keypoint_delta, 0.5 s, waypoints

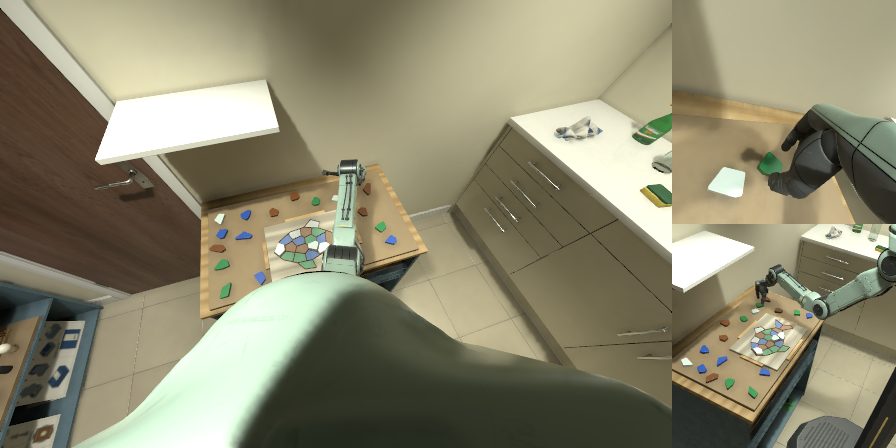R 72 791 690, 0 100 0, 35 0 94, 26, tips 19 25 149, 19 87 150, 8 52 89, -14 48 79. Base. Camera 862, 0 85 53, 100 0 0

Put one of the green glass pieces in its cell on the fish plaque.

R500531500499499497502499505t500499500i500502500m500500500r500500500 B500500500
